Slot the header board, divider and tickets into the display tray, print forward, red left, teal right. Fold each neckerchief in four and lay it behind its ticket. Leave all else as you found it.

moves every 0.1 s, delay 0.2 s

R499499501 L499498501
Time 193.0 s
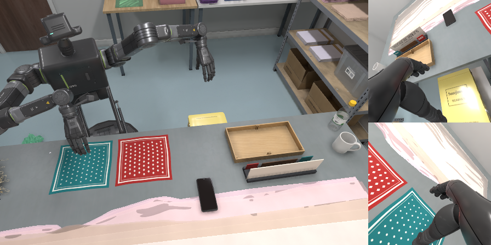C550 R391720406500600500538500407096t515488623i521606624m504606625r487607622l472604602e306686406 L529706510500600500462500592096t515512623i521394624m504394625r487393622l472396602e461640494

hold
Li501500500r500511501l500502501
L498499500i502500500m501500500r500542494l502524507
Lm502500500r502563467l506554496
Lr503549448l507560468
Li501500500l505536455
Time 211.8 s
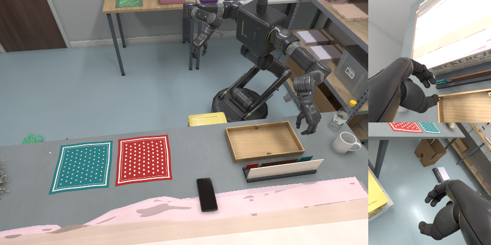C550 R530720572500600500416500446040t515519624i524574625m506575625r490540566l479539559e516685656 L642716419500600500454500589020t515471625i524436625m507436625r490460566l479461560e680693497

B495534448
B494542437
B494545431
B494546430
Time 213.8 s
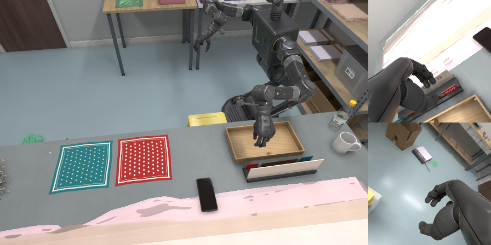C550 R535720586500600500402500480040t515519624i524574625m506575625r490540566l479539559e551685669 L587717403500600500488500599020t515471625i524436625m507436625r490460566l479461560e651693462

L550516481
L549516481
L549515481499499501500
L547514482
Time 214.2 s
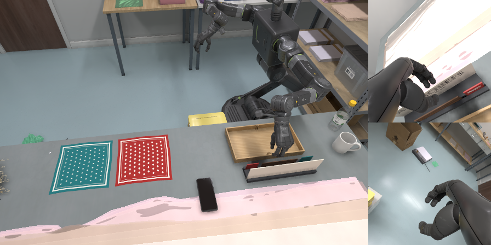C550 R535720586500600500402500480040t515519624i524574625m506575625r490540566l479539559e551685669 L610725393500600500488500599020t515471625i524436625m507436625r490460566l479461560e672690464

L531509489
L513503496
L501499501
hold
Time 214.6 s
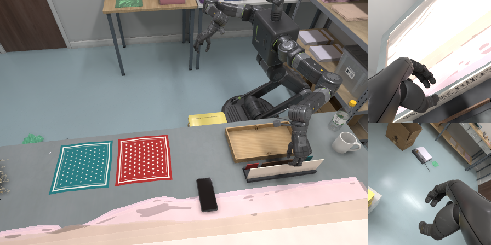C550 R535720586500600500402500480040t515519624i524574625m506575625r490540566l479539559e551685669 L625730386500600500486500599020t515471625i524436625m507436625r490460566l479461560e679687466

hold
L501510503499500499500
L501522505497500499500
L501526505
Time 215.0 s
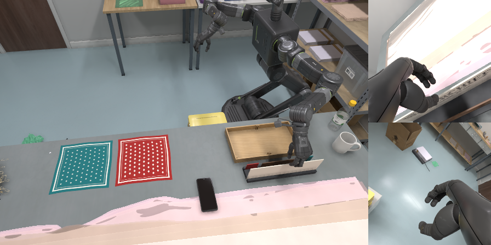C550 R535720586500600500402500480040t515519624i524574625m506575625r490540566l479539559e551685669 L625731386500600500487500599020t515471625i524436625m507436625r490460566l479461560e680687467

L501521503498500500500t500496500i500501500m500502500
L501517502t500494500i500504500m500505500
L500514501499500500500
L500508501t500495500i500504500m500505500
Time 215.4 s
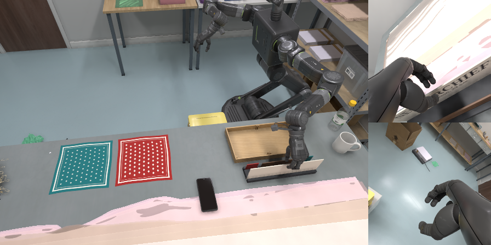C550 R535720586500600500402500480040t515519624i524574625m506575625r490540566l479539559e551685669 L626741387501600497487504599017t515469625i524436625m507437625r490460566l479461560e681686467

L500502501t500495500i500504500m500505500
Lt500495500i500504500m500505500
Lt500495500i500504500m500505500
Lt500498500i500504500m500501500
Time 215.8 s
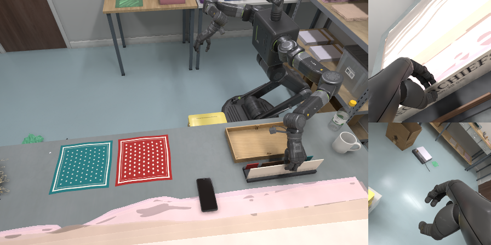C550 R535720586500600500402500480040t515519624i524574625m506575625r490540566l479539559e551685669 L625744387501600496487504599005t515463625i524442625m507444625r490460566l479461560e681686467

L501495501t500500499i500504500
L501490501e501504500
L501482501t500491497i499501499m499504498l500500499
L500473501t501485496i499503498m499507497r500500497l500500497
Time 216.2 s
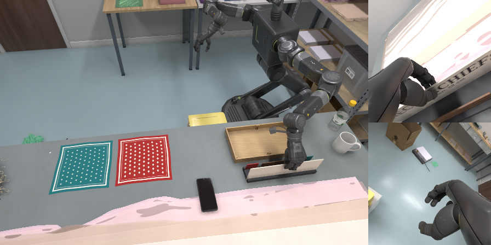C550 R535720586500600500402500480040t515519624i524574625m506575625r490540566l479539559e551685669 L626744387501600496487504599002t515462625i524445626m507445626r490460566l479461560e681687467

L500465501t502482494i498506497m499508496
L500460502r500500497l501500497
L499461506500499500500t501485495m500509496r500500497
L497467512500499499500r500500497l501499498
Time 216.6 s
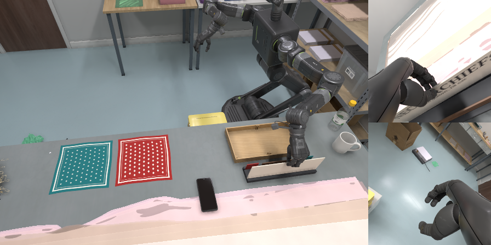C550 R535720586500600500402500480040t515519624i524574625m506575625r490540566l479539559e551685669 L625733387501600496487504599000t515459624i524445625m506445625r490460563l479461557e681687467

L493477521501498498500r500500497l500500498
L489487529502497496500
L486495536502497495500r500499497l500500498
L484500540502497495500
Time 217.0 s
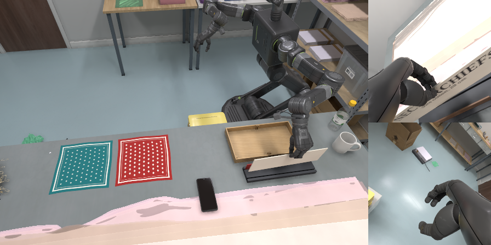C550 R535720586500600500402500480040t515519624i524574625m506575625r490540566l479539559e551685669 L624722391502600496485504599000t515459625i523445625m507446626r491460560l479460554e681687467

L486501537502497496500
L489501530502497496500r499499499l500499499
L493500519
L497499509
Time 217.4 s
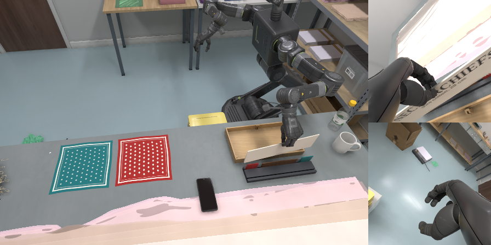C550 R535720586500600500402500480040t515519624i524574625m506575625r490540566l479539559e551685669 L618722407509600499480503598000t515459625i523445625m507446626r491459557l479460552e680687467

Lr500499499l500499499
hold
R501499501
hold
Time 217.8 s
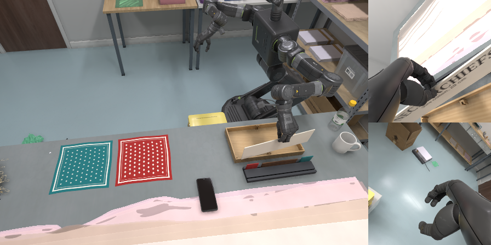C550 R535720586500600500402500480040t515519624i524574625m506575625r490540566l479539559e551685669 L617722411511599500479502598000t515459625i523445625m507446626r490458556l478459551e679687466

L500495502500502498500
L500493503500503497500
L499493505500503497500
L499496507499503497500
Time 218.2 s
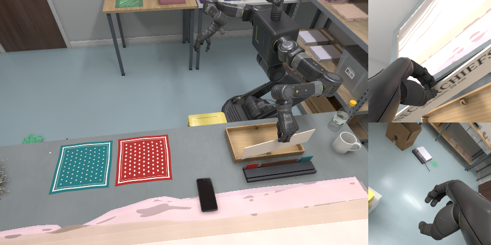C550 R535720585500600500402500480040t515519624i524574625m506575625r490540566l479539559e551685669 L617721411512599500481502598000t515459625i523445625m507446626r490458556l478458551e678687466

L499504511
L499511515500501499500
L499515516
L499515515
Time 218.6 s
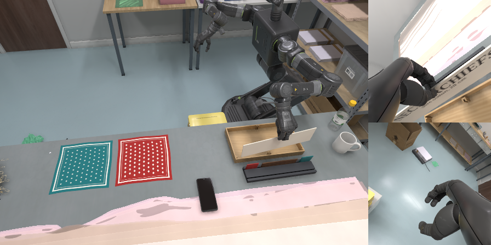C550 R535720585500600500402500480040t515519624i524574625m506575625r490540566l479539559e551685669 L616722414515599499484504599000t515459625i523445625m507446626r490458556l478458551e679687466

L499514509
L500512503
L501508497
L501503493t501486495m498510495r500499500
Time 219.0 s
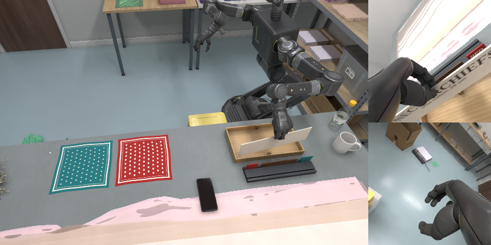C550 R535720586500600500402500480040t515519624i524574625m506575625r490540566l479539559e551685669 L616728418516599499485503599000t515459625i523445625m507446626r490458556l478458551e680686467

L499499492
L497498493
L493498496
L492498498499501500500
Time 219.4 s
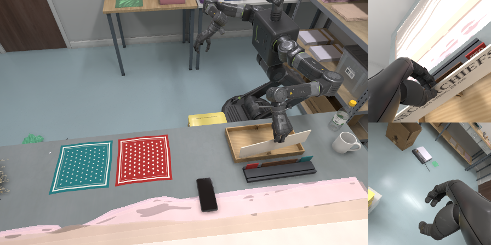C550 R535720585500600500402500480040t515519624i524574625m506575625r490540566l479539559e551685669 L616730415516599500485503599000t515459625i523445625m506446626r490457556l478458551e679686466

L494499498499502500500
L498499497499504500500
L501500496500505500500
L503500497500505501500
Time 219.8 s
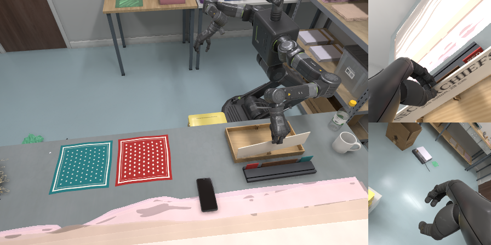C550 R535720585500600500402500480040t515519624i524574625m506575625r490540566l479539559e551685669 L613730414516599499486503599000t515459625i523445625m505446626r490457556l478458551e677687466

L503503499500503502500
L504505501499502503500
L505506501499501504500e511499504
L506506501499501505500
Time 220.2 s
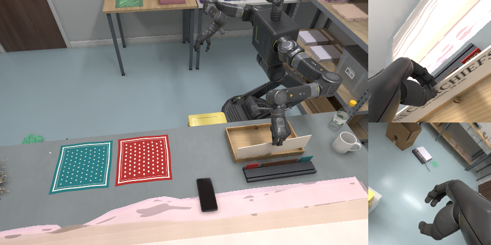C550 R535720585500600500402500480040t515519624i524574625m506575625r490540566l479539559e551685669 L613732412514599498492503600000t515459625i523445625m505446626r490457556l478458551e680686467

L505506502499501505500
L505507503500500504500
L504509502500500503500
L503510501501500502500
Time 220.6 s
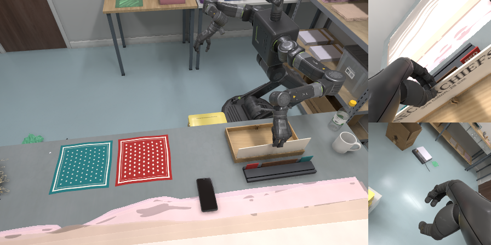C550 R535720585500600500402500480040t515519624i524574625m506575625r490540566l479539559e551686669 L615735412508600496493504600000t515459625i523445625m505446626r490457556l478458551e684685468

L503511501
L503511501501499501500
L502507502
hold
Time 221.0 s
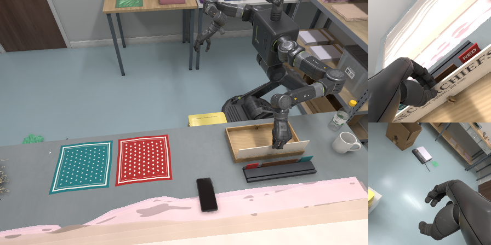C550 R535720585500600500402500480040t515519624i524574625m506575625r490540566l479539559e551686669 L616740413506600498493503600000t515459625i523445625m505446626r490457556l478458551e685685469

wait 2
Lt500490496i499505498m500507496
Lt500497499i500502500m500503499
Lt500501500i500499500m500499500
Li500498500m500498500
Lt500501500i500498500m500498500
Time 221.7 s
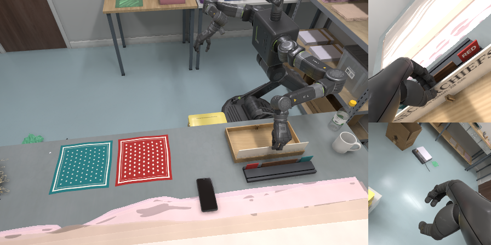C550 R535720586500600500402500480040t515519624i524574625m506575625r490540566l479539559e551686669 L616742413505600498492502600001t515461625i523445626m506446626r490457556l478458551e685685469

Lt500502500i500497500m500498500
Lt500507500i500495500m500495500r500501501l500501501
Lt500509500i500492500m500492500r500500503l500500503
Li500495500r500501504l500501503
